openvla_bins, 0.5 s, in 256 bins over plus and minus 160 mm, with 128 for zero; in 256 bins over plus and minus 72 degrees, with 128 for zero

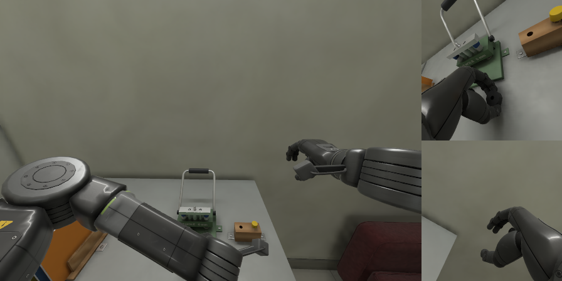R 244 75 403, 4 58 82, 4 -82 58, 42, tips 15 18 124, 24 76 125, 6 75 125, -10 40 66, -21 39 60. L -8 353 394, 0 94 35, 31 33 -89, 26, tips 15 -27 124, 24 -68 125, 6 -68 125, -10 -40 62, -21 -40 55. Base. Camera 488, -1 -93 -36

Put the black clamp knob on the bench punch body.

128 128 128 128 128 128 112 128 128 128 128 128 128 128 128 128 128 128 128 128 128 128 127 108 123 128 126 127 29 129 126 127 128 128 128 128 128 128 128 127 126 127 127 125 128 128 128
